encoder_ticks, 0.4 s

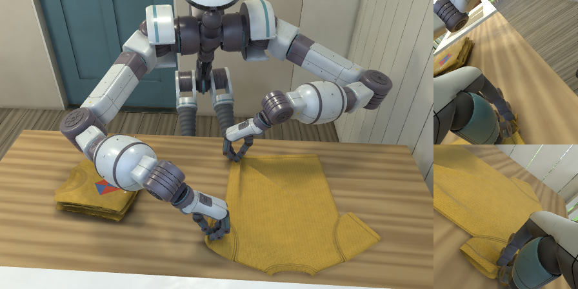R joints 105 36 -61 82 94 -74 -43, 839 -102 28, 1 -1 -100, 16 99 -1, 0, tips 23 54 151, 32 69 155, 6 65 152. L joints 101 52 -70 129 94 -65 -27, 514 42 23, 0 -1 -100, 15 99 -1, 0, tips 24 -54 150, 32 -71 154, 6 -64 152. Torso joints 278. Base. Camera 1558 -196 944, -77 12 -63, 15 99 0
3238,2457,1348,2977,3120,1203,1562,0,23,54,151,32,69,155,6,65,152,3201,2635,1249,3518,3118,1303,1743,0,24,-54,150,32,-71,154,6,-64,152,278,0,0,2048

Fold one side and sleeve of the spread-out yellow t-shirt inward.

3277,2432,1337,2971,3103,1162,1599,0,25,78,140,29,49,145,7,59,149,3190,2653,1269,3517,3152,1322,1714,0,25,-78,139,29,-50,145,7,-60,150,278,0,0,2048
